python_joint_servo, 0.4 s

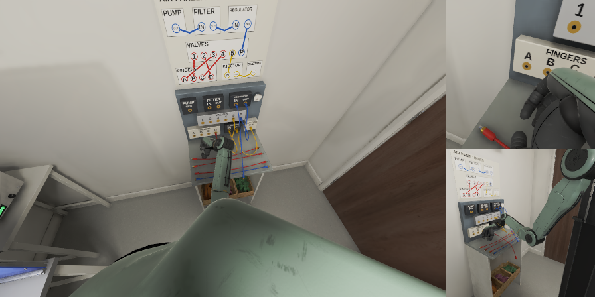R joints 72 23 80 34 -73 -11, 420 -532 849, 36 27 -89, 61 -79 0, 10, tips 22 35 128, 23 77 131, 8 52 90, -13 48 80. Torso joints 652. Base. Head -65 52. Camera 61 -69 1625, 26 -56 -79, -91 -42 0
arm.servo_j([1.251, 0.402, 1.388, 0.599, -1.280, -0.198])
arm.gripper.move(0.010)
arm.move_thumb(0.022, 0.035, 0.128)
arm.move_index(0.023, 0.077, 0.131)
arm.move_middle(0.008, 0.052, 0.090)
arm.move_ring(-0.013, 0.048, 0.080)
torso.move(0.652)
base.move(0.000, 0.000, 0.000)
head.move(-1.142, 0.907)

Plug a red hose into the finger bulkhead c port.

arm.servo_j([1.253, 0.410, 1.360, 0.616, -1.278, -0.230])
arm.move_index(0.023, 0.077, 0.130)
arm.move_middle(0.008, 0.052, 0.089)
head.move(-1.141, 0.907)
